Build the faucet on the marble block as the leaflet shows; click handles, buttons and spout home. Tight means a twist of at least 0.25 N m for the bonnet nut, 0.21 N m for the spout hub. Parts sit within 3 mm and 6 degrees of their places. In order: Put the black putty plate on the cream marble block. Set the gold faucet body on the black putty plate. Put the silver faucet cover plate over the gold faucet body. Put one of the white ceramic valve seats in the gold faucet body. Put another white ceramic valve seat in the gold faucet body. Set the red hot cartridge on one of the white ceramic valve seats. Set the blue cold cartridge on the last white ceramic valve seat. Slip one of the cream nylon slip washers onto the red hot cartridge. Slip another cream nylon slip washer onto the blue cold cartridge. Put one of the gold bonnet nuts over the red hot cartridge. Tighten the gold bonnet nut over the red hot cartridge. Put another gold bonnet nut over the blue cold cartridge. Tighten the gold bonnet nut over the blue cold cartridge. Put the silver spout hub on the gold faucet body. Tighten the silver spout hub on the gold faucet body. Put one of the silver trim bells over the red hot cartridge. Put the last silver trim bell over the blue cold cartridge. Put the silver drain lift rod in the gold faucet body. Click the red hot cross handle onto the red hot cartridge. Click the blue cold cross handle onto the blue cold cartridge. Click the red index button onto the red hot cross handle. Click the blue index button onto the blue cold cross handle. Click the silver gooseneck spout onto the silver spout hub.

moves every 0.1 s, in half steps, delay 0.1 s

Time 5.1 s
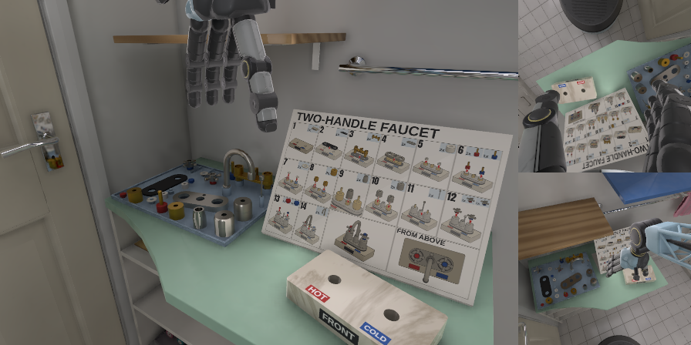C524 R490522364500600500452500588152t500408676i530590678m500590678r470590678e435390284

hold
B500500504
B499500515
B498500530
B498500544
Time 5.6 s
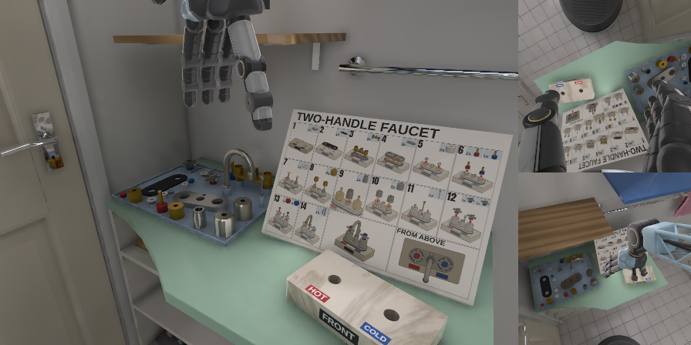C524 R487522367500600500450500586152t500408676i530590678m500590678r470590678e434390285

R497500501 B498500555
R497500501 B497500562
R497500501 B496500566
B496500566
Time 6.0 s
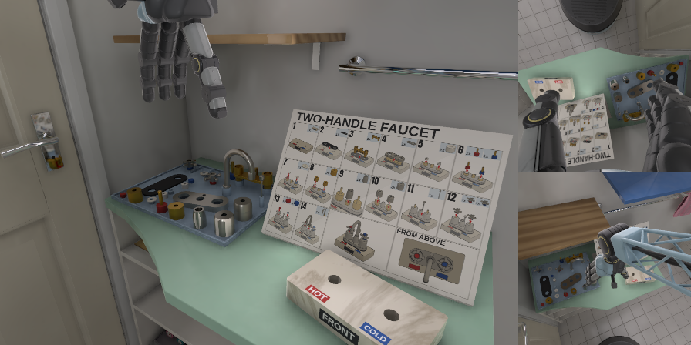C524 R466522382500600500436500577152t500408676i530590678m500590678r470590678e429390292

B497500562
B498500554
B498500543
B498500530
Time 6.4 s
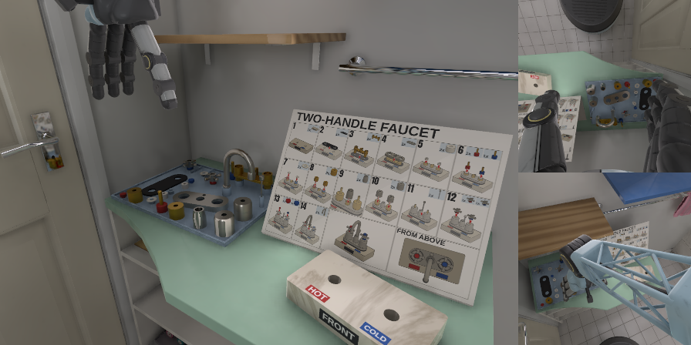C524 R441522394501600500422501563152t500408676i530590678m500590678r470590678e420390300

B499500515
R505500497
hold
hold
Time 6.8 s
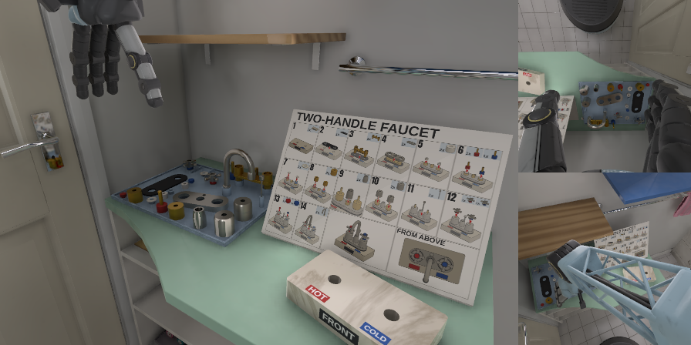C524 R438522395501600500421501561152t500408676i530590678m500590678r470590678e419390300

hold
hold
hold
hold
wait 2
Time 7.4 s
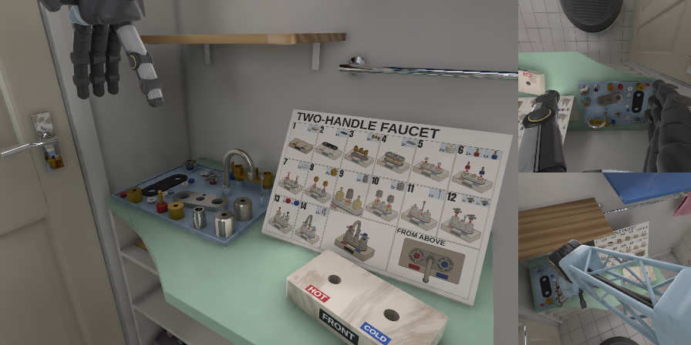C524 R438522395500600500421500561152t500408676i530590678m500590678r470590678e419390300

R500498500e495508496
Re494512494
Re494512494
Re494512494
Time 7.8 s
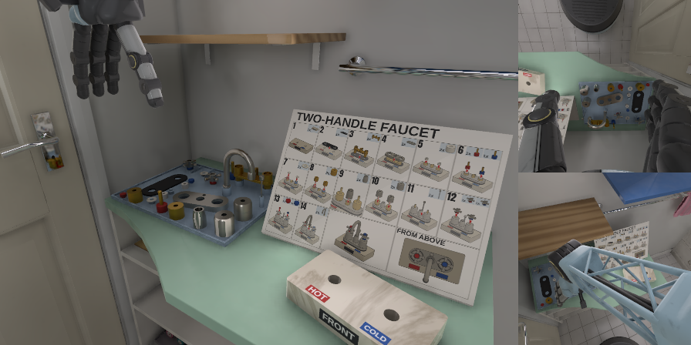C524 R438522395500600500421501561152t500408676i530590678m500590678r470590678e418392299

Re492514493
Re490516492
Re491518491
Re491520491
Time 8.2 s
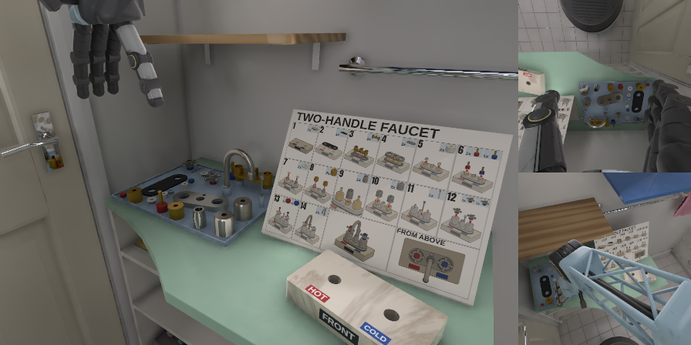C524 R438522395501600500421501561152t500408676i530590678m500590678r470590678e417395298

Re491522491
Re489524490
Re489526490
R502498501e487528489
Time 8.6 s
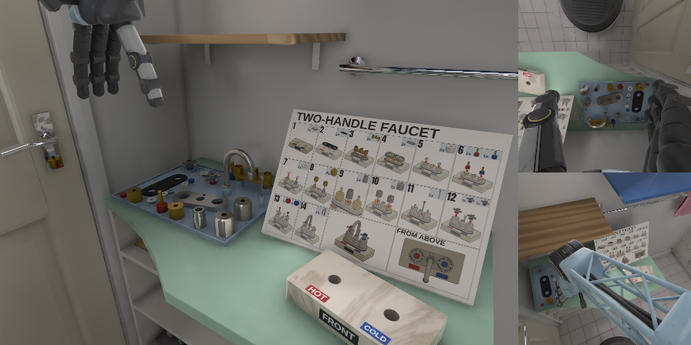C524 R438522395501600500421500561152t500408676i530590678m500590678r470590678e414401295

Re487530489
Re487532489
Re487534489
Re487536489
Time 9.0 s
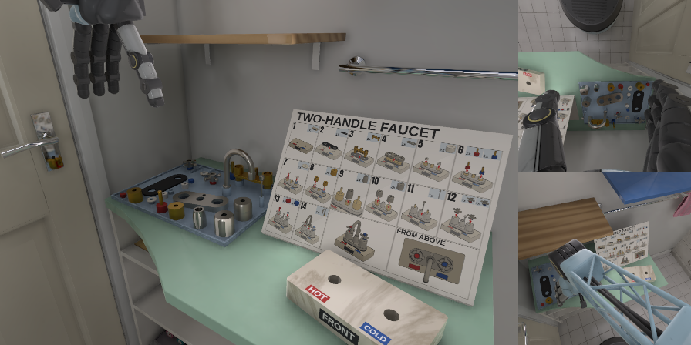C524 R438521395501600500421500561152t500408676i530590678m500590678r470590678e411408293

Re489536490
Re489536490
Re489538490
Re489540490
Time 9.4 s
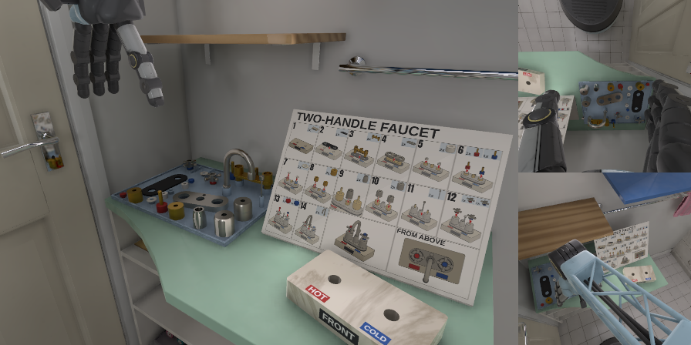C524 R438521395501600500421500561152t500408676i530590678m500590678r470590678e408416290

Re490540492
Re490540492
Re492540493
Re492540493
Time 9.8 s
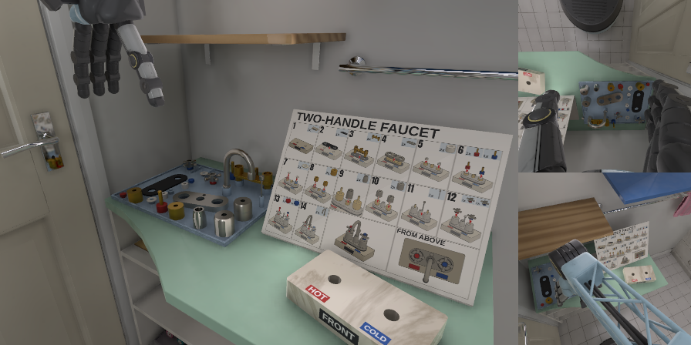C524 R438521395501600500421500561152t500408676i530590678m500590678r470590678e405424288

Re491540495
Re493540496
Re495540496
R502500501e495540496
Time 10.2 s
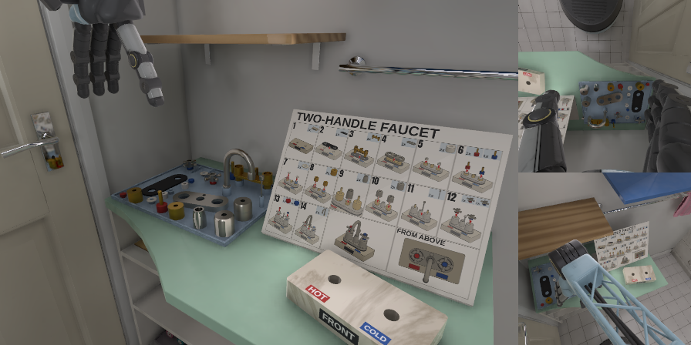C524 R438521395501600500421501561152t500408676i530590678m500590678r470590678e403433287

Re497540497
Re497540497
Re497540497
Re497540497
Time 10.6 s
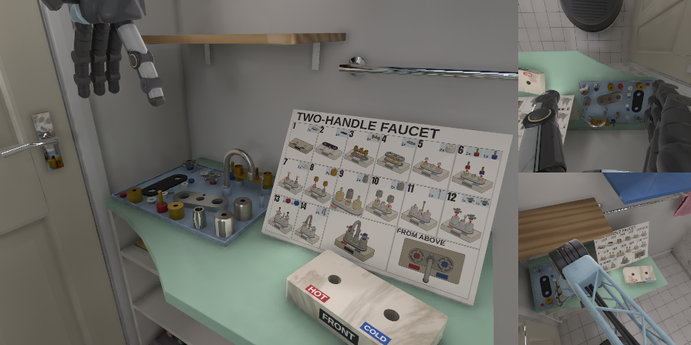C524 R438521395501600500421501561152t500408676i530590678m500590678r470590678e403440286

Re498540499
Re498540499
Re500540500
Re502540501
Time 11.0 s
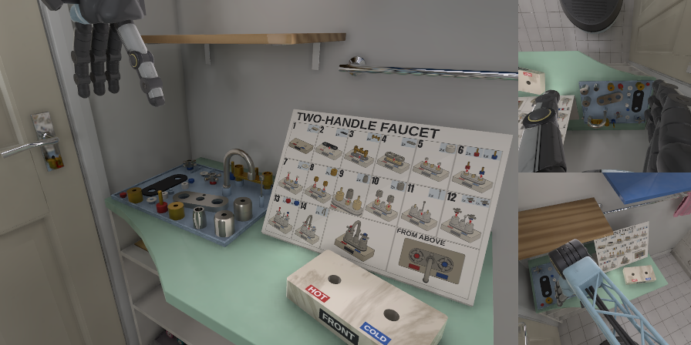C524 R438521395501600500421501561152t500408676i530590678m500590678r470590678e402450286

Re502540501
Re502540501
Re503540503
Re503540503
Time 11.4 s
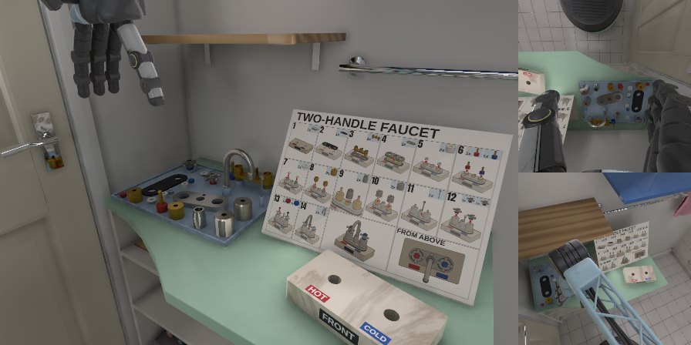C524 R438521395501600500421501561152t500408676i530590678m500590678r470590678e402457286

Re505540504
Re505540504
Re505542504
Re506544506
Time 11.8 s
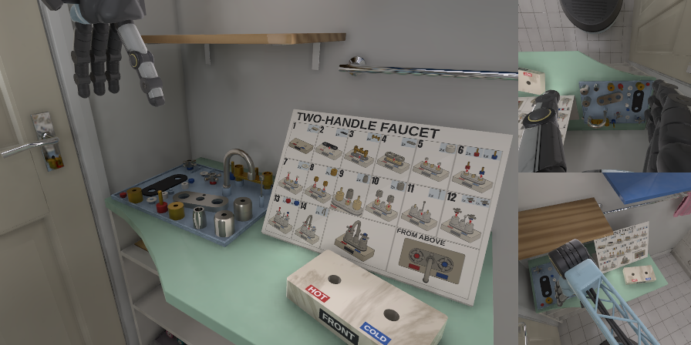C524 R438521395501600500421500561152t500408676i530590678m500590678r470590678e403466286

R502502501e506544506
Re508540507
Re507534504
Re507528504
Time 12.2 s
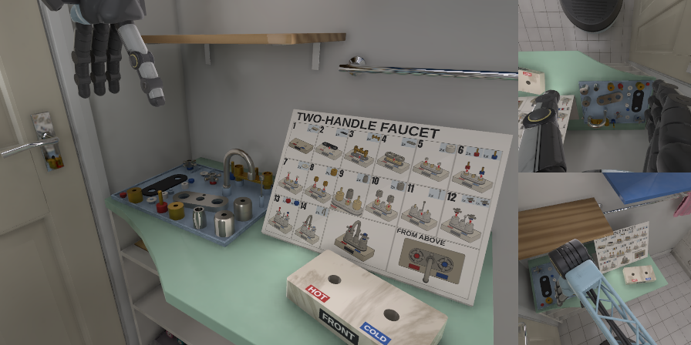C524 R438521395501600500421500561152t500408676i530590678m500590678r470590678e404477288

Re507526504
R500502500e505524504
Re504522506
Re505520504
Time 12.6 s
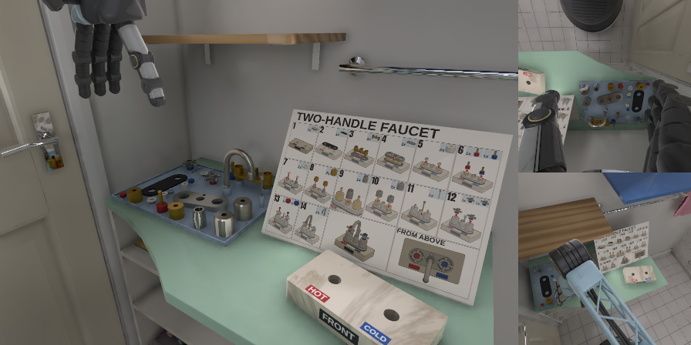C524 R438522395501600500421501561152t500408676i530590678m500590678r470590678e405482289

Re505518504
hold
R500502500e501512503
Re503512503
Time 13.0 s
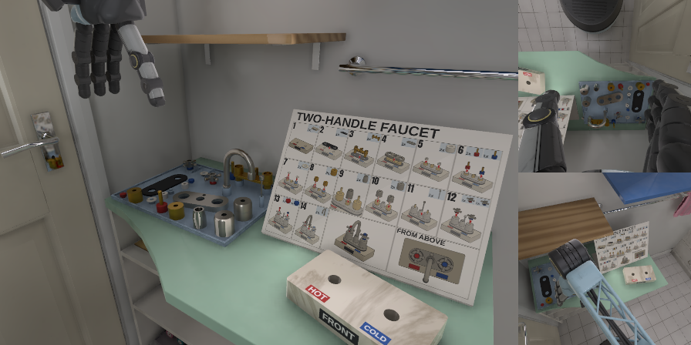C524 R438521395501600500421501561152t500408676i530590678m500590678r470590678e406484289

hold
hold
hold
hold
hold
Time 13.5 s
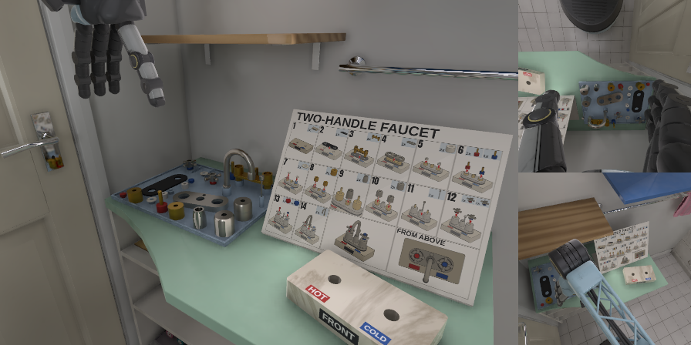C524 R438522395501600500421501561152t500408676i530590678m500590678r470590678e406486290

R499496502t500503500i500497500m500497500r500497500
R499492504t500506500i500494500m500494500r500494500
R497496508t500509500i500491500m500491500r500491500
R498504512t500510500i500490500m500490500r500490500
R497514516t500509499i500490499m500490499r500490499
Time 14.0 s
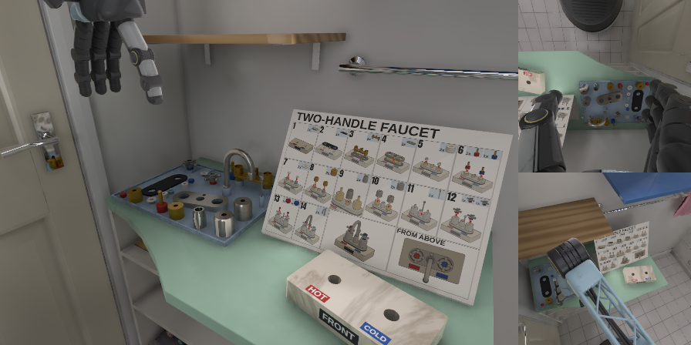C524 R437521397500600500421501561143t500415676i530582679m500582679r470582679e408486291

R494520517503498499500t500508499i500490499m500490499r500490499
R493526521t500507500i500490500m500490500r500490500
R492532525t500506500i500490500m500490500r500490500
R494542532t500507500i500489500m500489500r500489500
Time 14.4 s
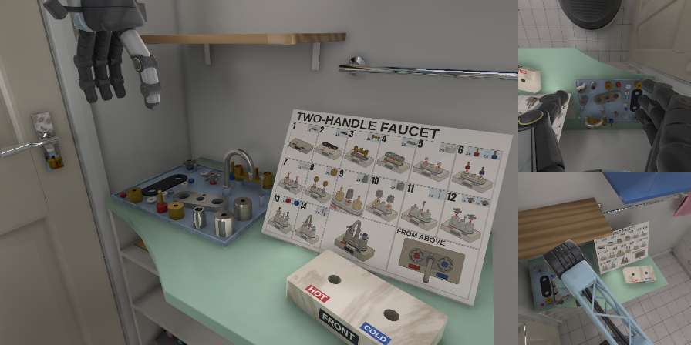C524 R436525400501600501420501560123t500424676i530570678m500570678r470570678e408486292

R491546533503498499500t500508500i500489500m500489500r500489500
R489548532t500509499i500489500m500489500r500489500
R489548532t500509499i500489500m500489500r500489500
R491550535503500499500t500509500i500488500m500488500r500488500
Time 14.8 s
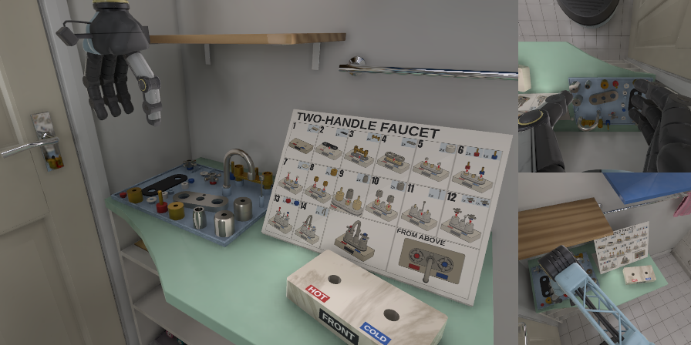C524 R434536408502600501420501560098t500434676i530555678m500555678r470555678e412488297

R490552537503498499500t500509500i500488500m500488500r500488500
R489550534t500510500i500488500m500488500r500488500
R491550535503498499500t500511500i500489500m500489500r500489500
R489550534t500510500i500495500m500495500r500495500
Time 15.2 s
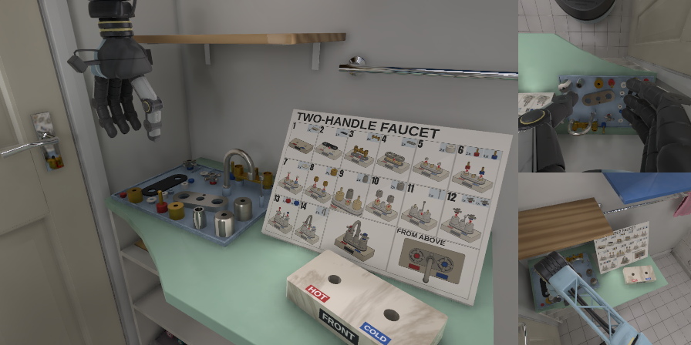C524 R432547416502600502419501559073t500444676i530541678m500541678r470541678e415489302

R489550534t500510500i500495500m500495500r500495500
R490552537503498499500t500511500
R491550535t500512500
R491548535t500507499i500496499m500496499r500496499
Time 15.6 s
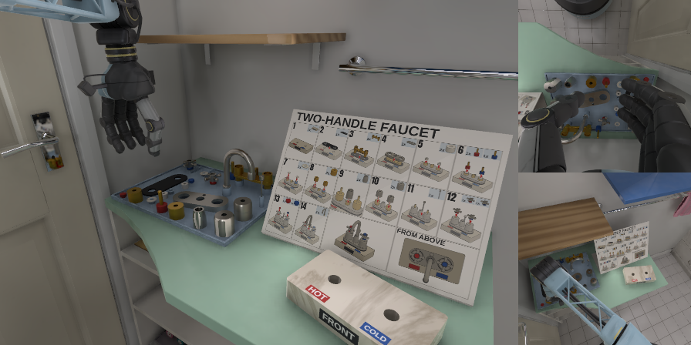C524 R430558424503600503419501558056t500456676i530535678m500535678r470535678e418492308

R492548537503500499500t500501500i500499500m500499500r500499500
R490550537t500501500
R489548539503498499500t500505499i500499500m500499500r500499500
R491548539t500515497i500493499m500493499r500493499
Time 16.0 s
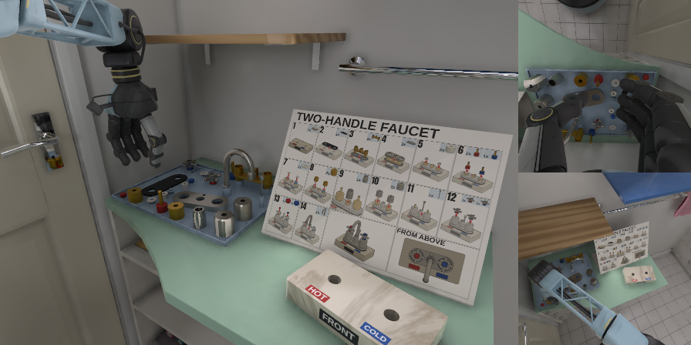C524 R428569432504600503419501558050t500461676i530534678m500534678r470534678e421495316

R491546539t500502500i500501500m500501500r500501500
R492544542502498501500
R492542544
R493542546e518532546
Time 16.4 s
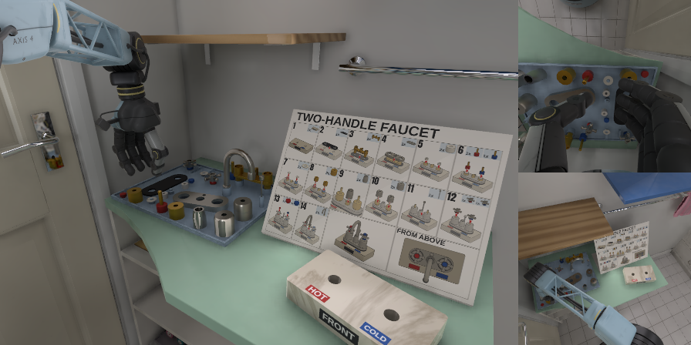C524 R426579441504600504418501557045t500465675i530533678m500533678r470533678e425500325

R492538548500498500500
R497532552
R497524552499498502500
R498516550497498503500
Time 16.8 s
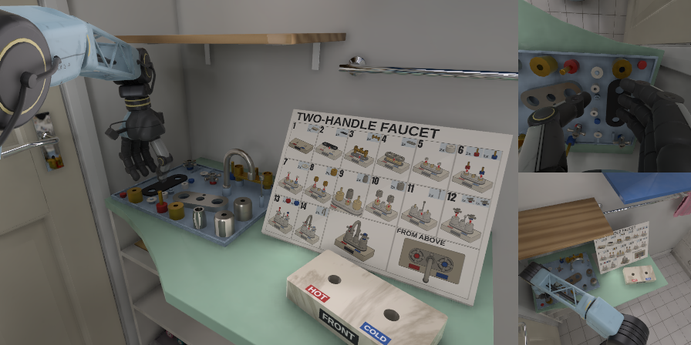C524 R425586452503600503417501556047t500464676i530534678m500534678r470534678e428508336

R499510548
R499506542497500501500
R501502536497500501500
R502502532
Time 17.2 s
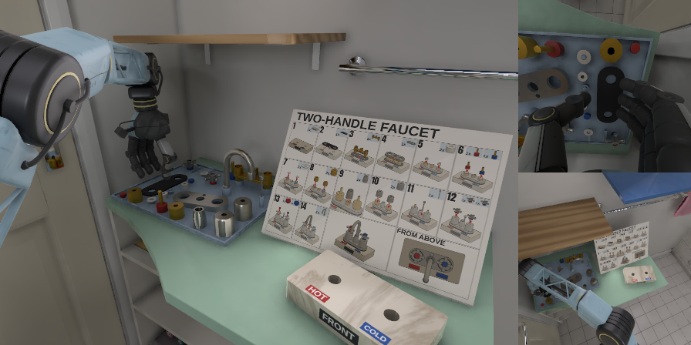C524 R425588462501600501417501556047t500464676i530534678m500534678r470534678e429516347

R502502526499500502500
R503502518
R502504513
R498500506500498500500
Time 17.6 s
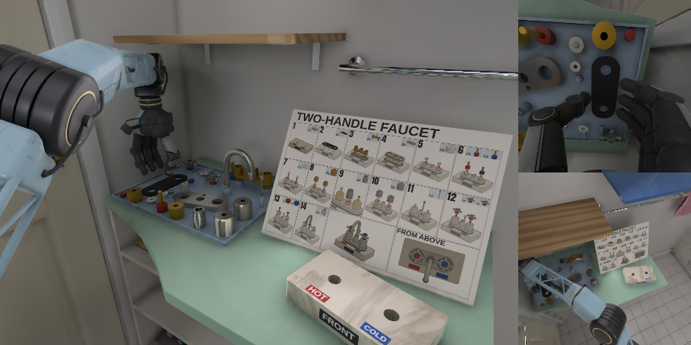C524 R425588467500600500417500556047t500464676i530534678m500534678r470534678e429520352

R499502502
hold
hold
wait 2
Re485494499
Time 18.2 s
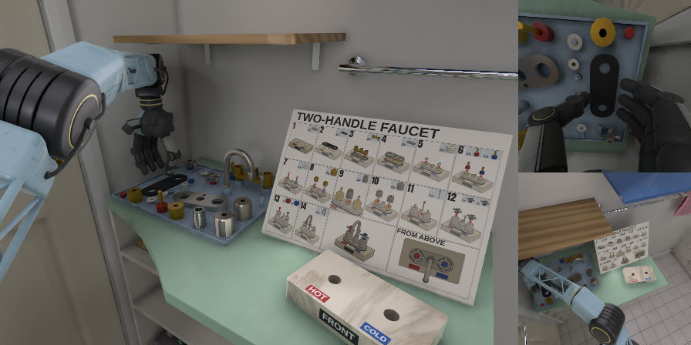C524 R425589467500600500417500555047t500464676i530534678m500534678r470534678e429521353

Re473490499
Re470490501
Re473490499
Re473490499
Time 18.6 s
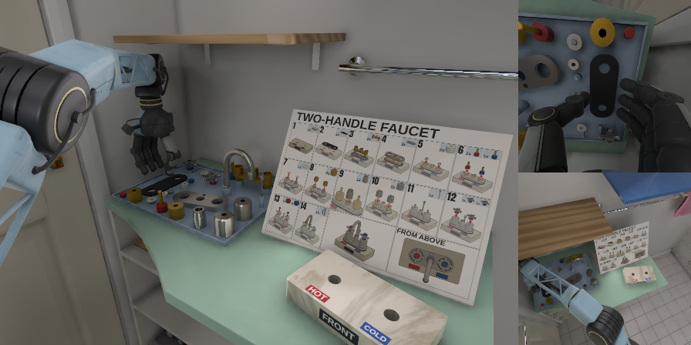C524 R425589468500600500417500555047t500464676i530534678m500534678r470534678e423519353

Re475492500
hold
hold
hold
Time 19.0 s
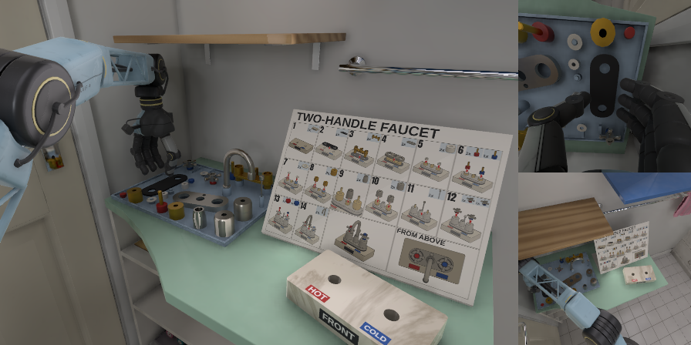C524 R425589467500600500416500555047t500464676i530534678m500534678r470534678e420518353

R503510505500502500500
R506522508500504500500
R504530506
R502530501
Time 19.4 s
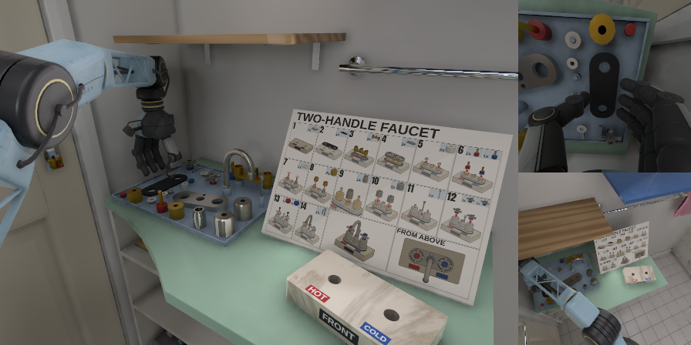C524 R426592469500600499418500557047t500464676i530534678m500534678r470534678e420519354

R500526500
R500522500
R499512497
R501506498
